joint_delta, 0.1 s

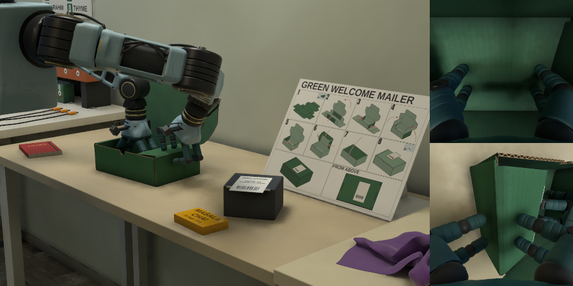R joints 73 43 -95 92 105 -52 -57, 471 -74 63, -5 54 -84, -7 84 54, 36, tips 19 -26 110, 19 26 110, -19 26 110, -19 -26 110. L joints 83 24 -112 88 84 -65 -18, 462 79 16, 0 0 -100, -9 100 0, 94, tips 19 56 131, 19 -55 132, -19 -56 131, -19 55 131. Torso joints 721. Base. Camera -624 -1462 524, 65 72 -23, 74 -67 -1

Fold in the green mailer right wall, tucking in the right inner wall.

R496496500494502502497501t500499501i500502501m500502502r500500500 L494494495492495503502501t500499500i500499500m500500500r500502500 T499 B500500500
